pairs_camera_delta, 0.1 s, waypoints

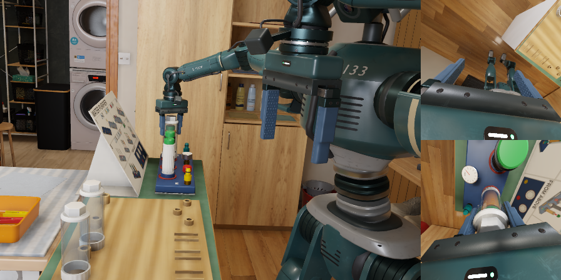R -148 -31 1549, -7 97 25, -85 7 -52, 56. L 113 2 577, -7 96 25, -43 -26 86, 110. Base. Camera 515, 7 -96 -25

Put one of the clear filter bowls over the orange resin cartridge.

R: position x=+0 y=+2 z=+0 rotation rx=-1.3 ry=+27.5 rz=+7.3 grip=-6 | L: position x=+0 y=+0 z=+0 | base forward=+0 left=+0 turn_left=+0.0
